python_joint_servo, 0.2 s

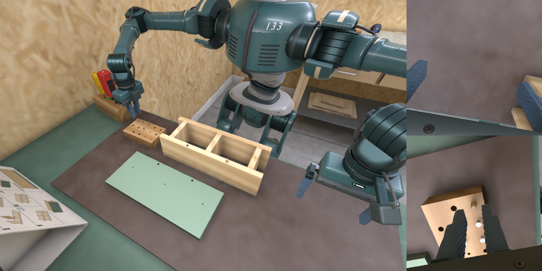R joints 89 69 -100 110 -94 80 122, 412 -333 943, -1 -1 -100, -99 -17 1, 20. L joints 110 73 -108 106 -84 89 42, 419 376 1035, 0 0 -100, 16 -99 0, 110. Torso joints 436. Base. Camera 735 294 1429, -55 -46 -70, -62 78 -2
right.servo_j([1.559, 1.206, -1.753, 1.922, -1.645, 1.400, 2.123])
right.gripper.move(0.020)
left.servo_j([1.922, 1.274, -1.885, 1.853, -1.465, 1.561, 0.727])
left.gripper.move(0.110)
torso.move(0.436)
base.move(0.000, 0.000, 0.000)

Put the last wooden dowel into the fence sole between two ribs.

right.servo_j([1.555, 1.202, -1.754, 1.921, -1.649, 1.395, 2.126])
